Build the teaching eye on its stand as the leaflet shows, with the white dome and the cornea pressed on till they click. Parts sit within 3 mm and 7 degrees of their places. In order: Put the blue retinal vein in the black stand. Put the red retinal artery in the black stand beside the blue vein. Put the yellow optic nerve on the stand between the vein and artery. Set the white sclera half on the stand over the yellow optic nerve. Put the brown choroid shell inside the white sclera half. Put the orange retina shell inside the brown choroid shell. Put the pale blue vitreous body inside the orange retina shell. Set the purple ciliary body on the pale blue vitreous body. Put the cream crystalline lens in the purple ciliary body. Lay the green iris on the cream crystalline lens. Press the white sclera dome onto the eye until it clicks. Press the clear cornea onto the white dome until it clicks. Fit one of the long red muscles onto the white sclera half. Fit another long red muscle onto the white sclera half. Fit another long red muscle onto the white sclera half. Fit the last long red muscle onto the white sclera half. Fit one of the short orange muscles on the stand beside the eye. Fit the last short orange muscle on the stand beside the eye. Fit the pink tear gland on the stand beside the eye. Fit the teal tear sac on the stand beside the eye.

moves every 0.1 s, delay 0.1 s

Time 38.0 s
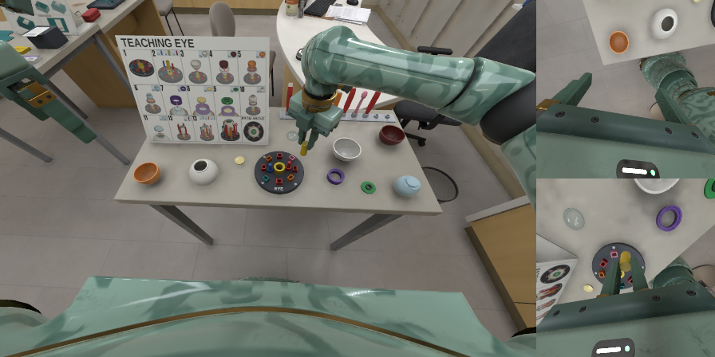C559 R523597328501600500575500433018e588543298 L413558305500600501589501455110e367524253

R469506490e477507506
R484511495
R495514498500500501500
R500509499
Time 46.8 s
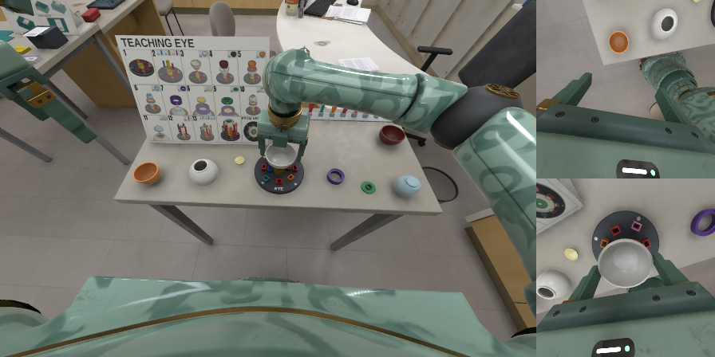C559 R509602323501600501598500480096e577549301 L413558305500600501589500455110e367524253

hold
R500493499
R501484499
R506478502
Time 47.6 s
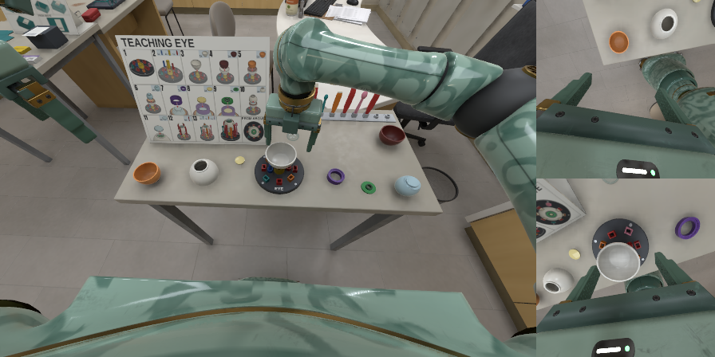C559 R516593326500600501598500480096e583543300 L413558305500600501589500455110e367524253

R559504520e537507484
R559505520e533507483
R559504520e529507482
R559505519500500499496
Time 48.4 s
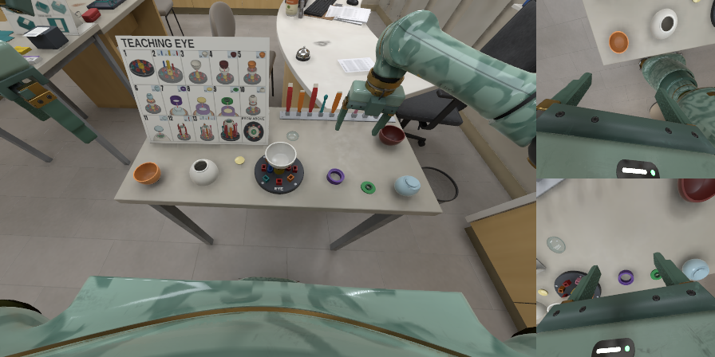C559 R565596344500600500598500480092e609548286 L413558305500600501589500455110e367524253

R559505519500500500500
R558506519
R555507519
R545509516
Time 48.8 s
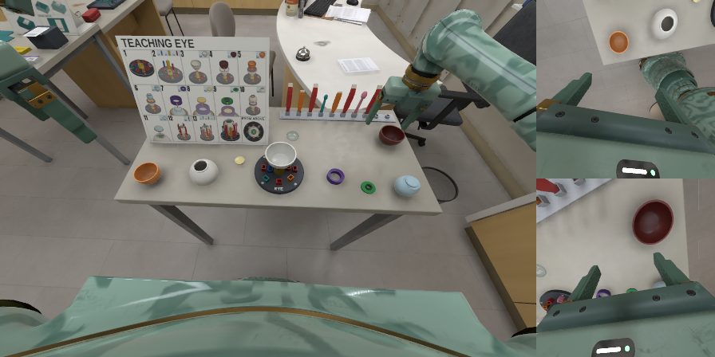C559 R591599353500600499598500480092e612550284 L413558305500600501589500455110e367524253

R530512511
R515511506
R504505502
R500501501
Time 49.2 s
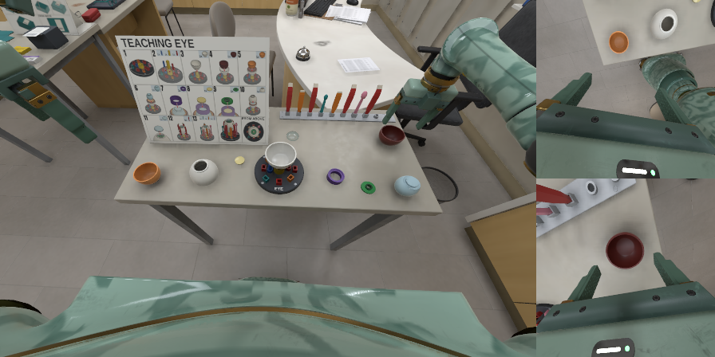C559 R605603358500600499598500480092e609551286 L413558305500600501589501455110e367524253

hold
hold
R499510501
R500521502
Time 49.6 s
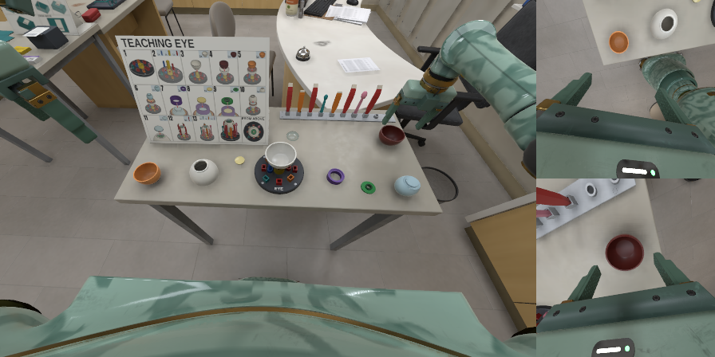C559 R606604358500600500598500480092e609551286 L413558305500600501589500455110e367524253

R500524502
R500520501
R500512499
R500503499500500500482
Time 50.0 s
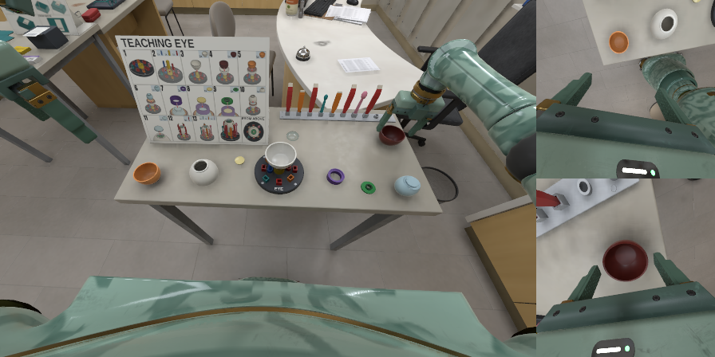C559 R606613359500600500598500480092e607555286 L413558305500600501589500455110e367524253

hold
hold
R499500500
R499498500
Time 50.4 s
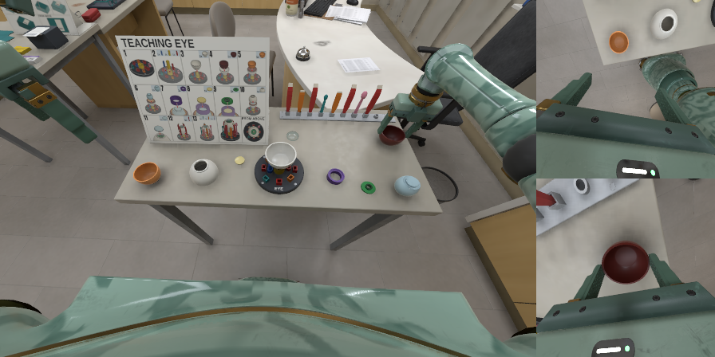C559 R606614359500600500598500480077e606556286 L413558305500600501589500455110e367524253

R498492499500500500495
R494484498
R481480493
R466479487
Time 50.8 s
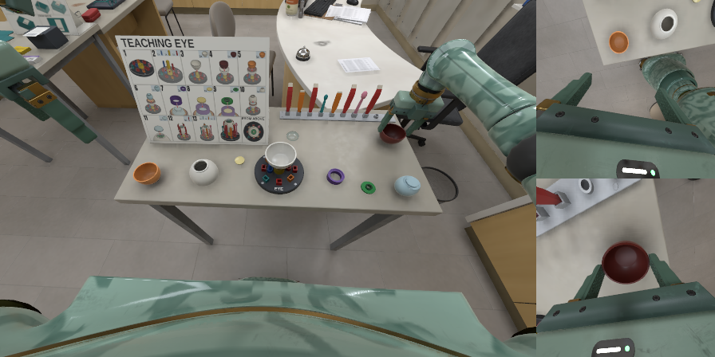C559 R604611359500600500598500480077e607554286 L413558305500600501589500455110e367524253

R453480483
R446482481
R444483480
R444484479
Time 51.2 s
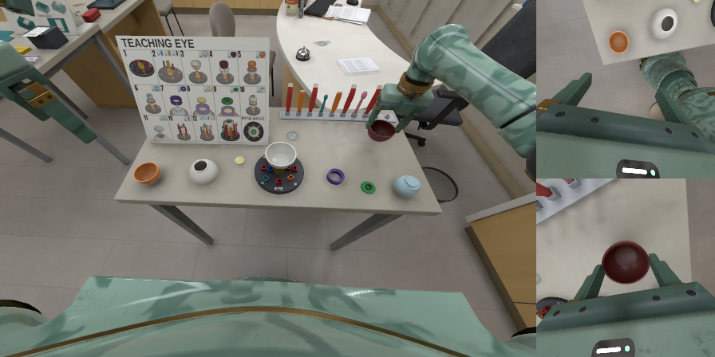C559 R586603352501600500598499480077e611552284 L413558305500600501589500455110e367524253

R444484479
R443483480
R443483480
R443483480
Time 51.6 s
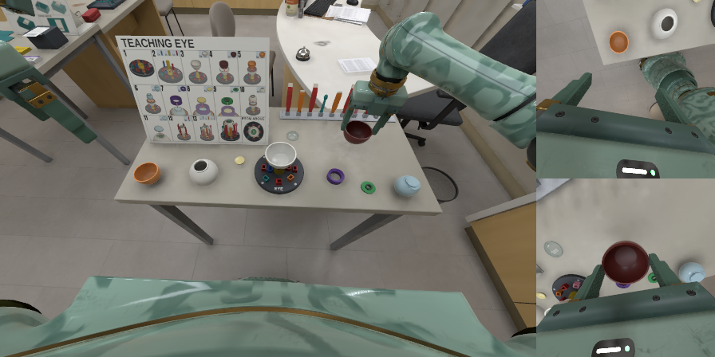C559 R565597344501600500598499480077e608548287 L413558305500600501589500455110e367524253

R443484480
R443483480e473488517
R443483480
R444484480
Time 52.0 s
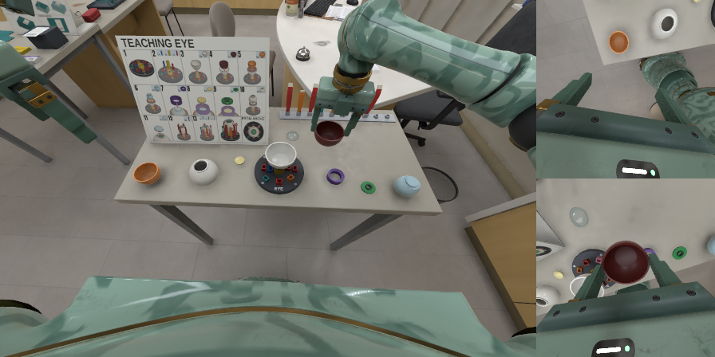C559 R538589334501600500598499480077e597542294 L413558305500600501589501455110e367524253

R446487480
R451492482
R464505487e473504508
R477517491
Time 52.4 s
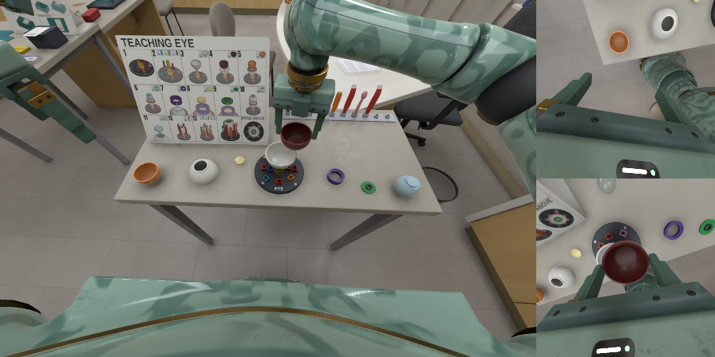C559 R515584326501600500598499480077e582536301 L413558305500600501589501455110e367524253

R489523496
R497522498
R500513499
R501504500
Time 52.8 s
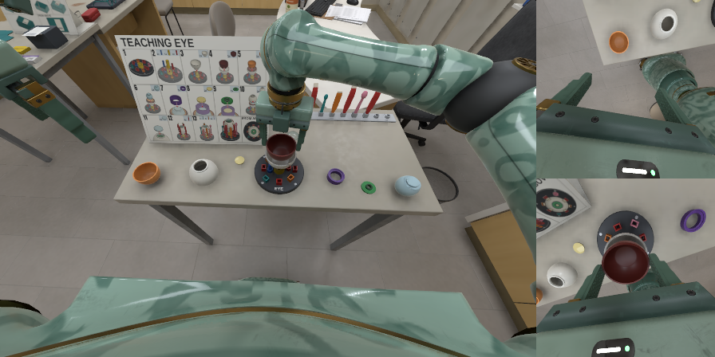C559 R508592323501600499598499480077e577542302 L413557305500600501589500455110e367524253

hold
hold
R501502500
R501506501501500500500
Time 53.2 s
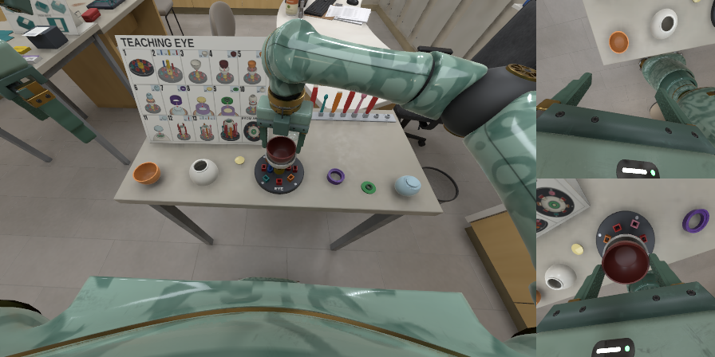C559 R509593324501600500598499480077e577543301 L413557305500600501589500455110e367524253

R501512500
R500514500
R500509500
R500503499
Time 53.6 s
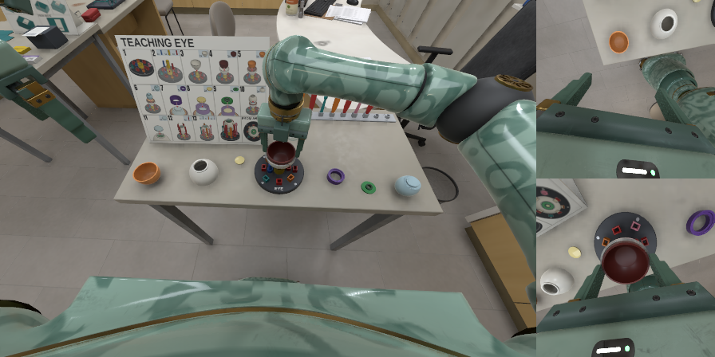C559 R509598324501600500598500480077e578546301 L413557305500600501589500455110e367524253

hold
hold
R500500500500500500511
hold
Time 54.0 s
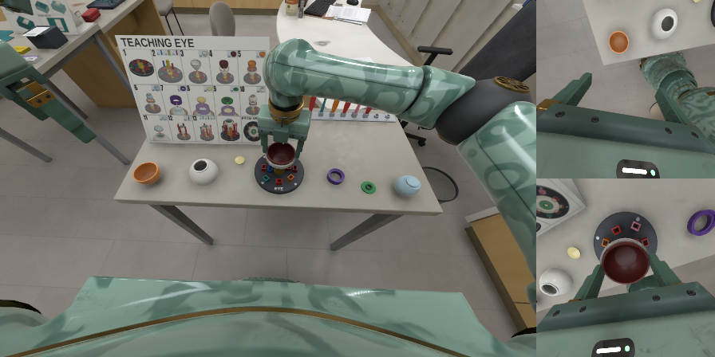C559 R509599324500600500598500480077e578547301 L413557305500600501589500455110e367524253

hold
hold
R501497499 L500498500
R502489499 L500494501500499500500
R504481499 L499491504500497500500
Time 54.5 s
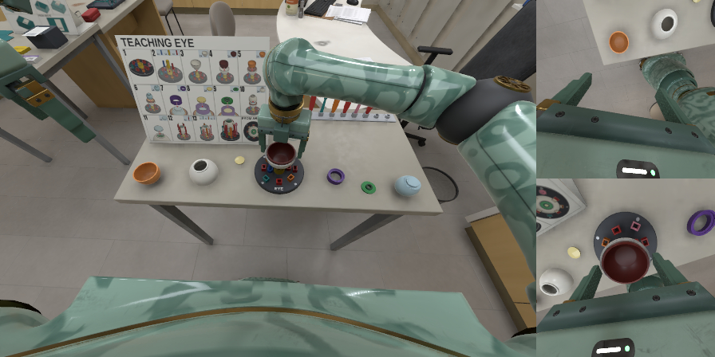C559 R509598324500600500598500480088e578546301 L413557305500600501589500455110e367524253

R516479497e515489497 L496498511500493500500
R530483494 L493509519499489500500
R546492492 L494518520499488500500
R557499490 L496525518500489500474
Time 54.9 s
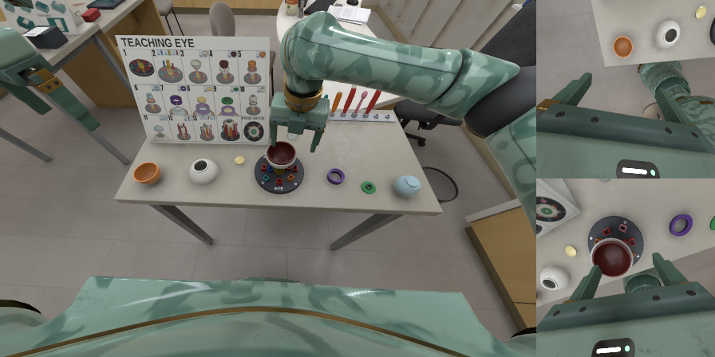C559 R518590322500600501598500480088e585542300 L411558311500600499594500467110e368523255

R562503488e554506472 L497537513501492500500
R562505488499500500460e551509467 L497548508501494500500
R562506488499500499460e548507463 L497555505500496500500
R563505488500500499473 L499556503
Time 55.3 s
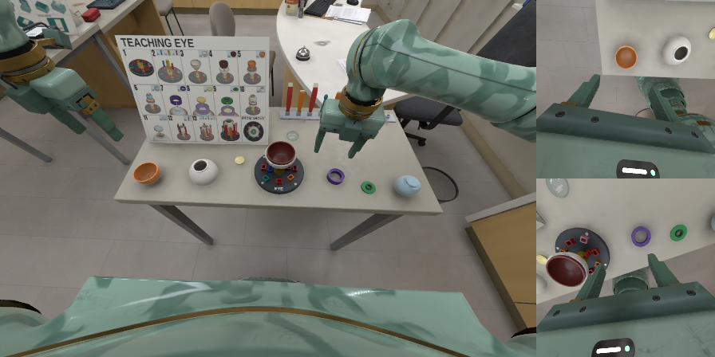C559 R544592318500600500598501480058e607544288 L409576317500600499598500478084e368528258

R564505488 L500555501501499500500
R564506488 L500551500
R563505488499500499500 L500540499
R562505489 L500527499
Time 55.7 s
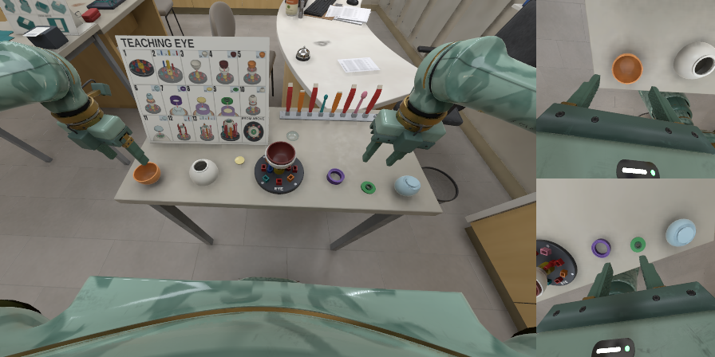C559 R568594314500600501598501480047e626545269 L409597317500600499598500480084e368535259

R561506489 L500513499
R557508489
R542511492
R525512495
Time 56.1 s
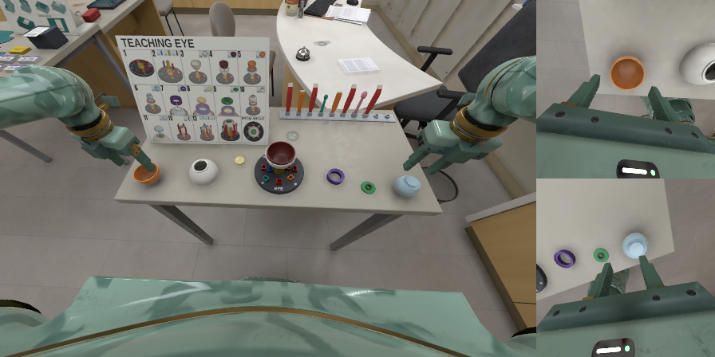C559 R594597310500600500598500480047e635544250 L409604317500600499598500480084e368537259

R511508498
hold
hold
hold
hold
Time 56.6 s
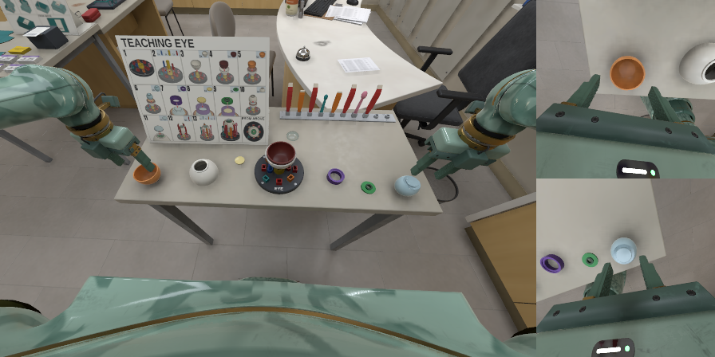C559 R601600309500600500598500480047e637544245 L409604317500600500598500480084e368537259

hold
R499500500
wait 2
R499499499
hold
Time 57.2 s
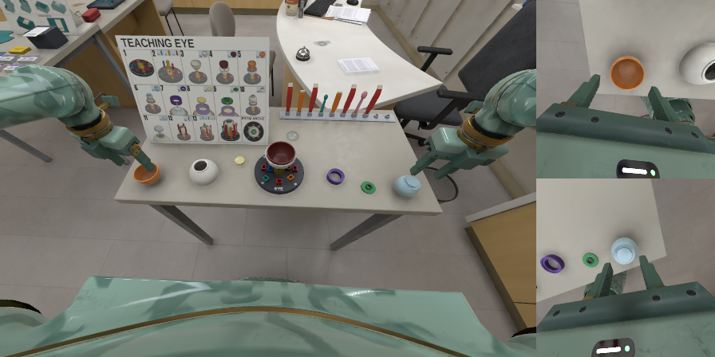C559 R600600309500600500598500480047e637544246 L409604317500600500598500480084e368537259

L500501500
L502510502
L503519503
L502521503
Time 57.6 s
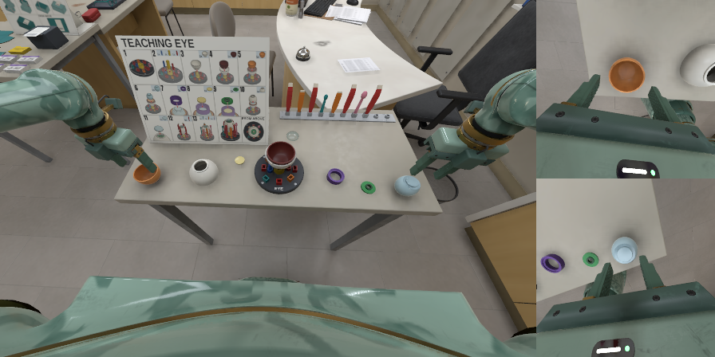C559 R600600309500600500598500480047e637544246 L410607318500600499598500480084e368537260

L501518501
L500511499
L500504499501500500481
hold
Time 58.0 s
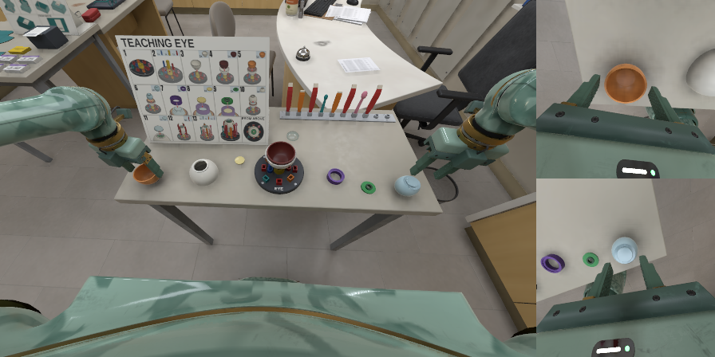C559 R600600308500600500598500480047e637544246 L410614318500600499598500480084e369539262

hold
R500500500
L500498500
L501490500
L504480500e500492500
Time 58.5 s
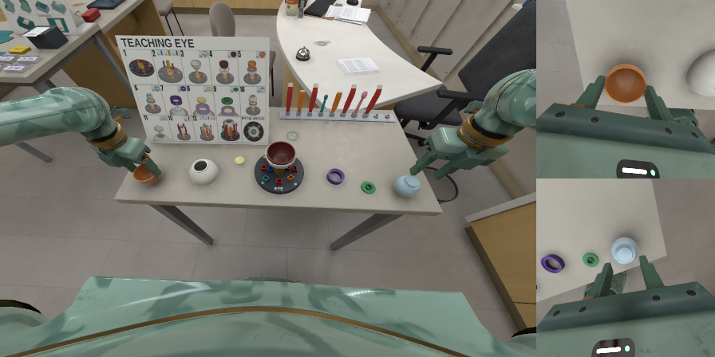C559 R600600309500600500598500480047e637544246 L410613318500600500598500480069e369539261

L516474500e504488508
L530472501
L544476502499500500500
L553481502
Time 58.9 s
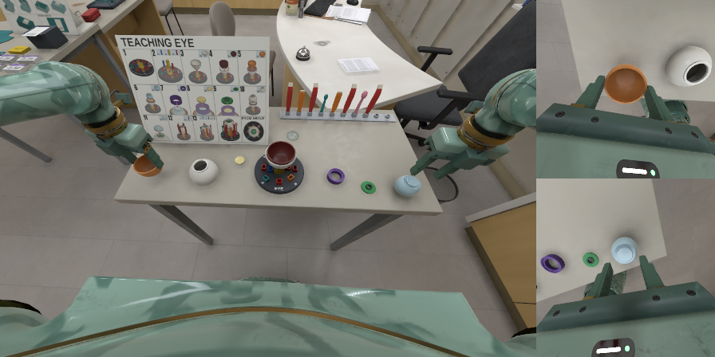C559 R600600308500600500598500480047e637544246 L419602319500600500598500480069e371535264

L557484502
L557484503
L557484503
L557485503
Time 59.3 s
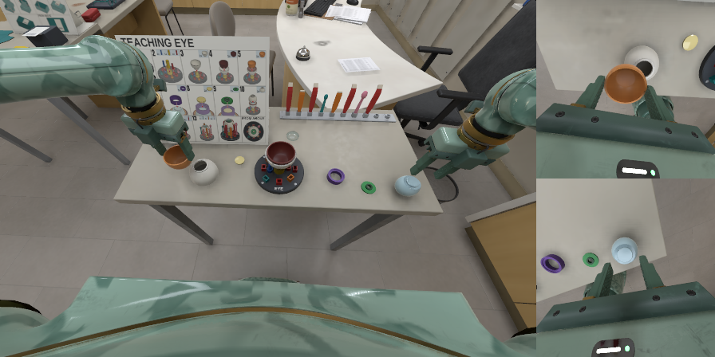C559 R600600308500600500598500480047e637544246 L441596320500600500598500480069e382530280

L557485502500500500500
L557484502
L557484503
L557484503
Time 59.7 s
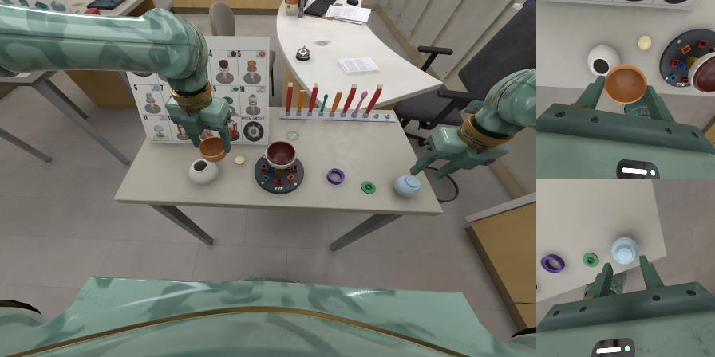C559 R600600308500600500598500480047e637544246 L469588321499600499598501480069e400523294

L557485503
L557486503
L555488503
L550493503
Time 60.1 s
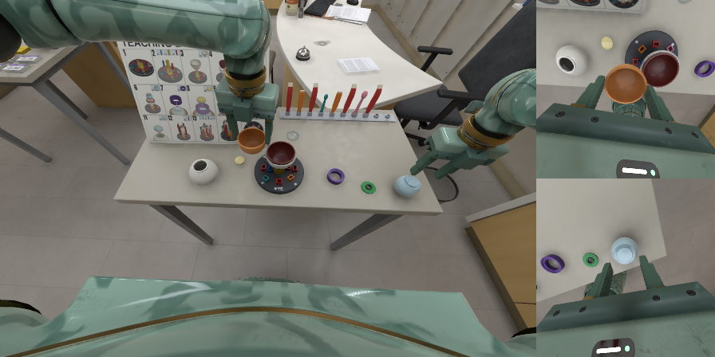C559 R600600308500600500598500480047e637544246 L494582323499600499598500480069e423517302

L536506502
L522518501
L509523501
L502522500
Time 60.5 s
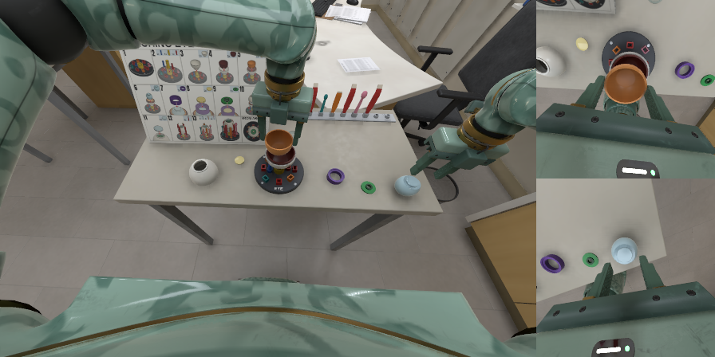C559 R600600308500600500598500480047e637544246 L508586323500600499598500479069e439519305

L500513500
hold
hold
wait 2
L501501500
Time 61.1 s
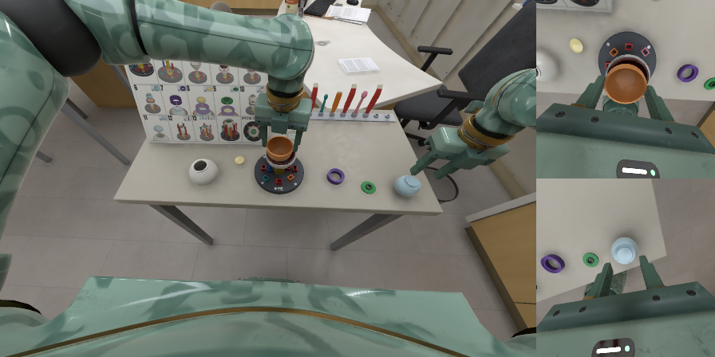C559 R600600308500600500598500480047e637544246 L508591324500600499598500480069e439523306

L503502501501500500500
L503502501
L501503500
L499506499
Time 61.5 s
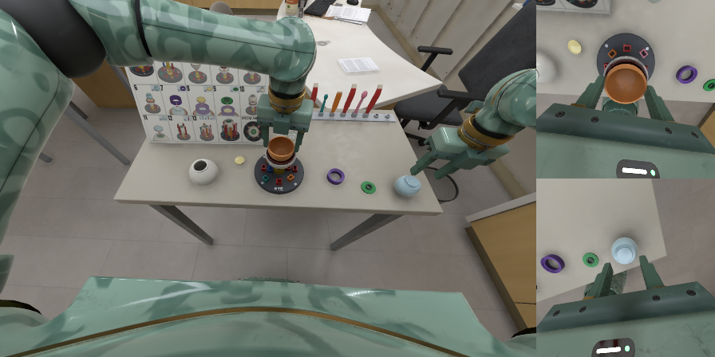C559 R600600308500600500598500480047e637544246 L509592324500600500598500480069e440523306

L499509499
L500509499
L500508499
L500505499
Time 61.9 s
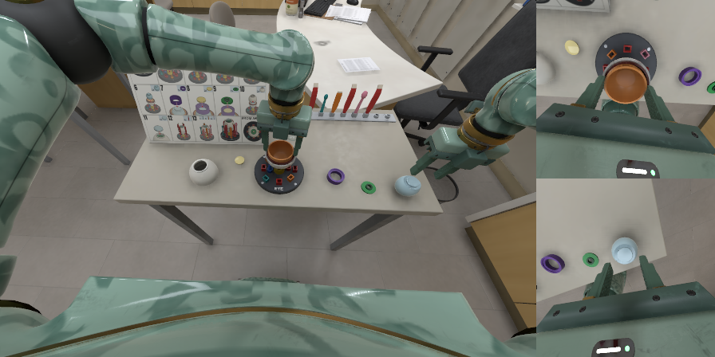C559 R600600308500600500598500480047e637544246 L509596324500600500598500480069e440525306

hold
hold
L500500500500500500511
hold
hold
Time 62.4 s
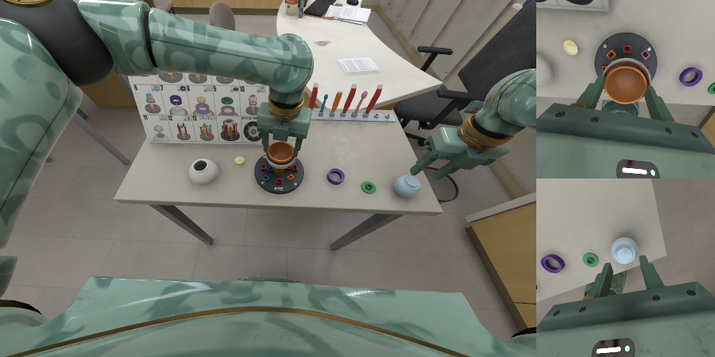C559 R600600308500600500598500480047e637544246 L509597324500600500598500480069e441526306

hold
R500501500 L499498499
R499510500 L498492499
R498520499 L495485499
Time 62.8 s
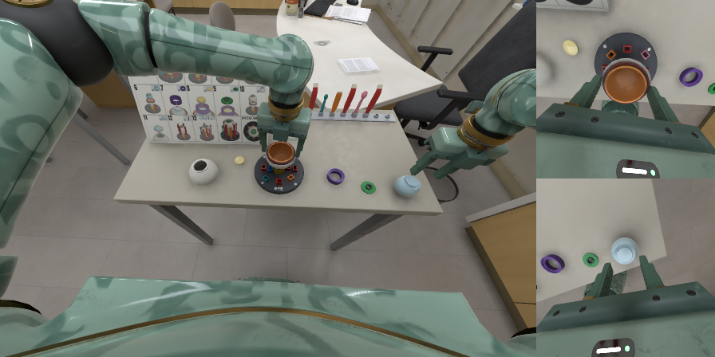C559 R600600309500600500598500480047e637544246 L509597324500600500598500480080e440526306

R499523499 L482482496500501500500
R500521500 L466480493500503500500
R499512499 L453482490499504500500
R499503499500500500480 L446484489499504500500
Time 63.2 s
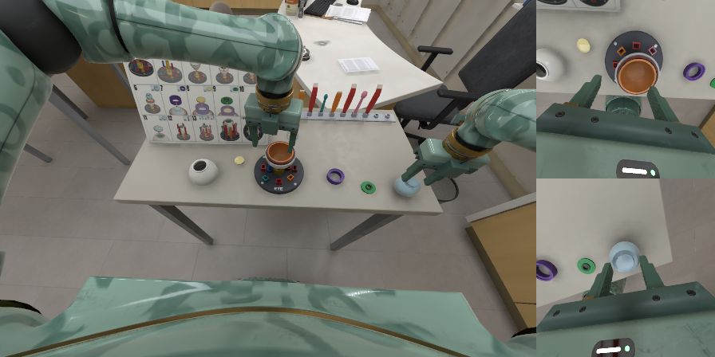C559 R600610309500600500598500480047e636546246 L501589322500600500597500478080e432521305

L444484489500504500500
R500498500 L444485488499504500500
R498491500 L443485488499505501500
R493483501500500500494 L443485488499505501500
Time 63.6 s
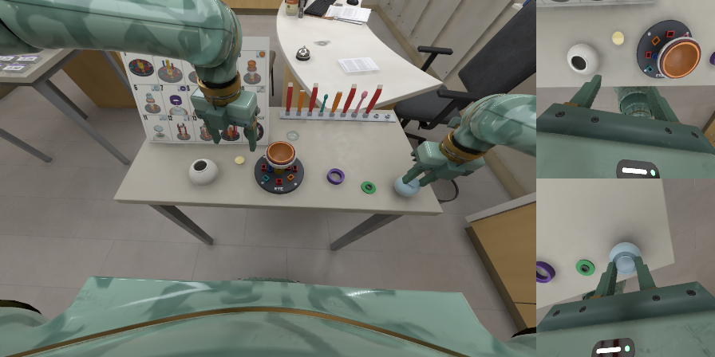C559 R600611308500600500598500480032e636547246 L478583318501600500596499472080e408517297

R478478503 L443485488499504501500
R462476506 L443485488499504501500
R449477509 L443485489499505501500
R443480509 L443486489500505501500
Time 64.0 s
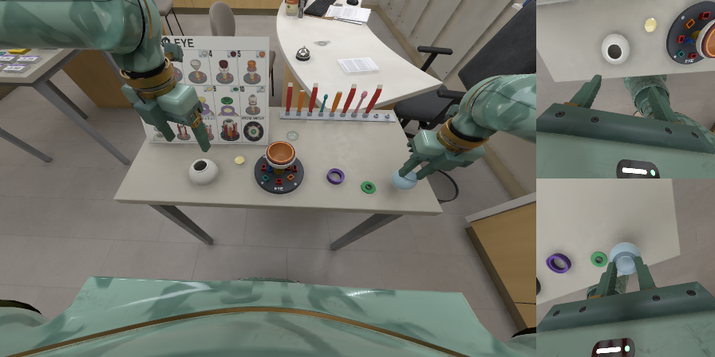C559 R591602310500600500598500480032e634546252 L454576313501600500594499465080e387517283

R441481509 L443486488500504501500
R441480510 L444485488499504501500
R441480510 L446487489499504500500
R442480510 L451492490499504500500
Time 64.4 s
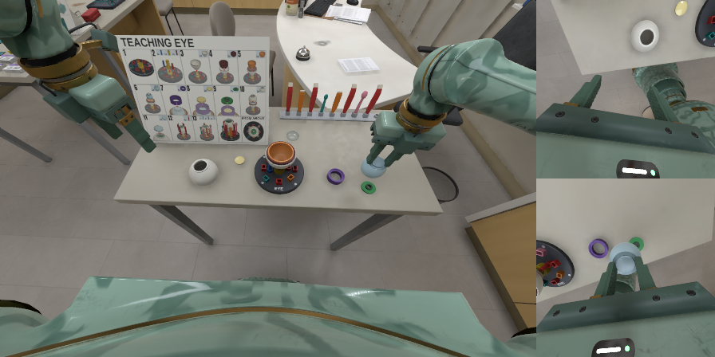C559 R566594314501600499598499480032e624545272 L430570308501600500591499459080e372521264

R442480509 L465499493500503501500
R442480509 L479505496
R442480510e453486532 L491505498
R442480510
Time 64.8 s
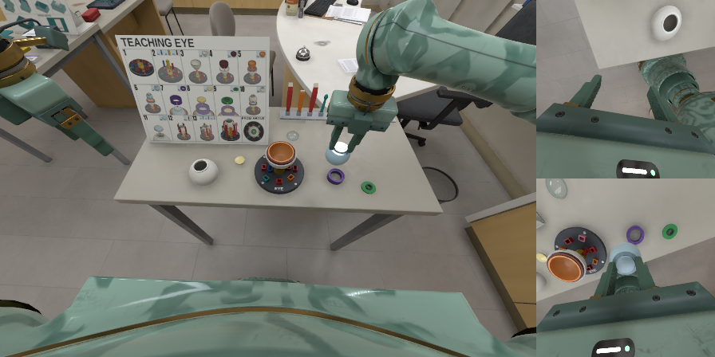C559 R540585318501600499598499480032e606538289 L414569305501600500589499455080e366527252

R443483509
R447488508
R459499507
R473512505e474513508
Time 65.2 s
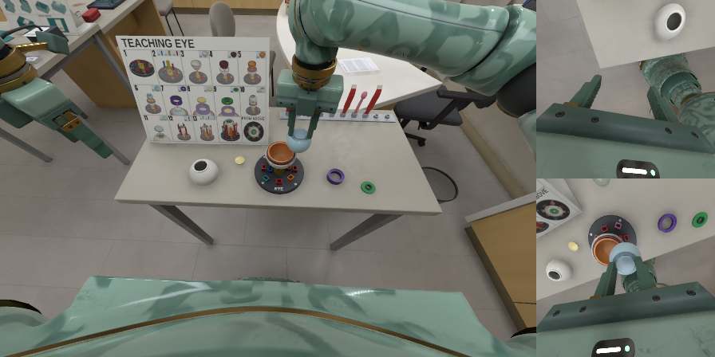C559 R516579322502600499598498480032e584531300 L413570305500600500590500455080e366528252

R487521502
R496522501
R500514500
hold
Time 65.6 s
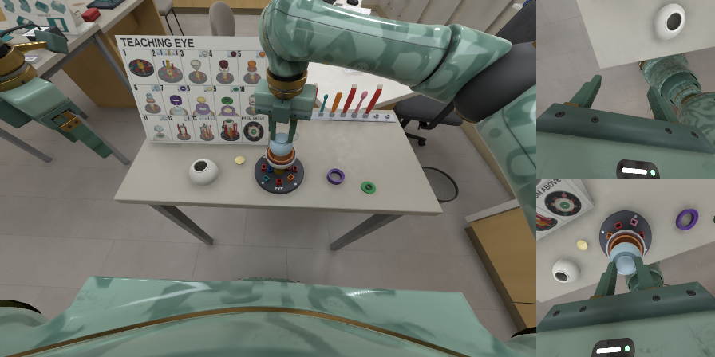C559 R508586323501600499598499480032e577537302 L413570305500600500590500455080e366528251

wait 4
R501499500
hold
hold
R501499499
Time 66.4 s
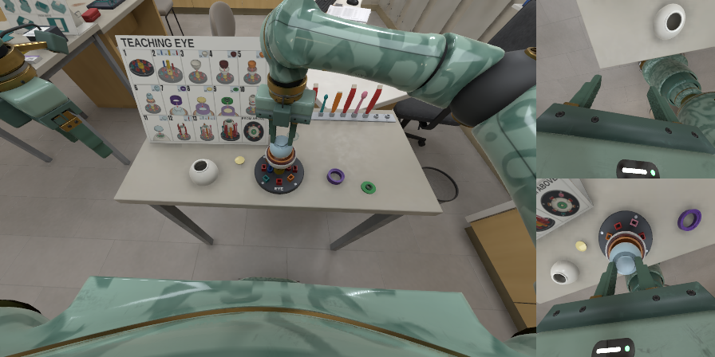C559 R508587323501600500598499480032e577538302 L413570305500600500590500455080e366528251

hold
hold
R500502500
R501506500
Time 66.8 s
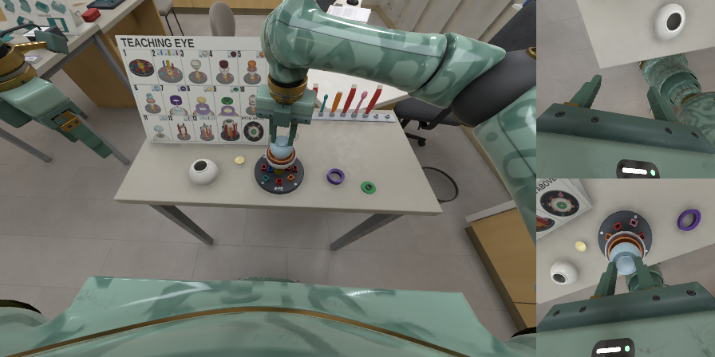C559 R509587323501600500598499480032e577538302 L413570305500600500590500455080e366528251

R501510500
R500511499
R500511499
R500510499
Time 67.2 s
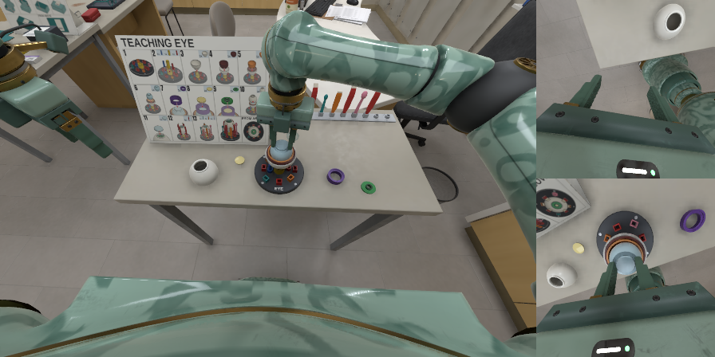C559 R509592323501600500598499480032e578541301 L413570305500600500590500455080e366528251

R501506500
hold
hold
hold
R500500499500500500511
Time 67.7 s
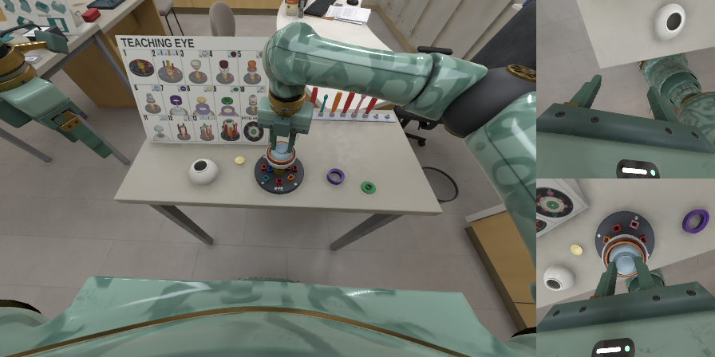C559 R509594324501600500598499480032e578543301 L413570305500600500590500455080e366528251

hold
hold
hold
R501495499
R503488499
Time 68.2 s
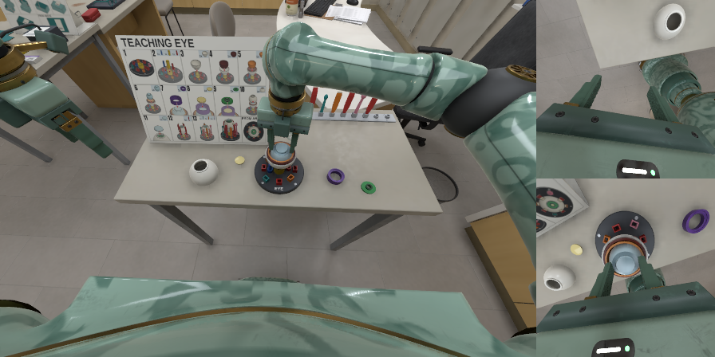C559 R509594323501600500598499480043e578543301 L413570305500600500590500455080e366528251

R514485498
R532487496e529495492
R549493495
R559498493
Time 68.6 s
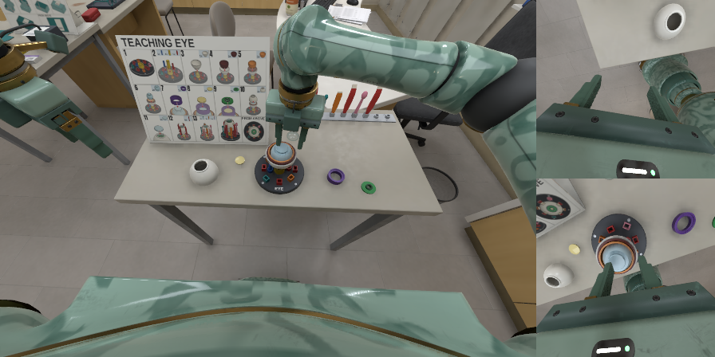C559 R516589323501600500598499480043e585540300 L413570305500600500590500455080e367528251

R562505493500500500521
R560515493e547515470
R551528494e537525471
R538542496
